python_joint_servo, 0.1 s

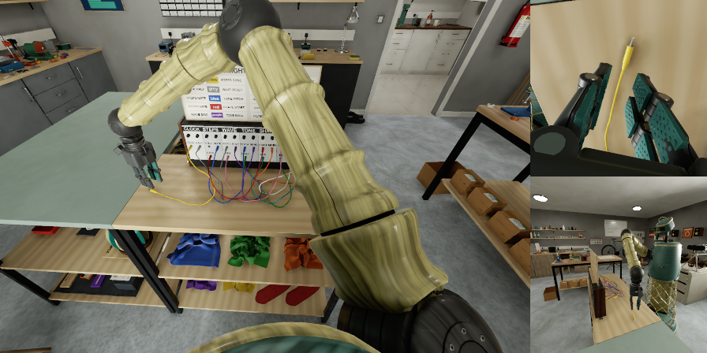R joints 122 13 34 82 -45 -56 11, 862 -87 82, 0 -1 -100, 46 -89 1, 28. Torso joints 625. Base. Head -37 40. Camera 118 -51 622, 61 -46 -65, -60 -80 0
arm.servo_j([2.130, 0.229, 0.598, 1.431, -0.777, -0.986, 0.192])
arm.gripper.move(0.028)
torso.move(0.625)
base.move(0.000, 0.000, 0.000)
head.move(-0.645, 0.705)

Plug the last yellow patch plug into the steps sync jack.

arm.servo_j([2.088, 0.233, 0.594, 1.410, -0.796, -0.957, 0.150])
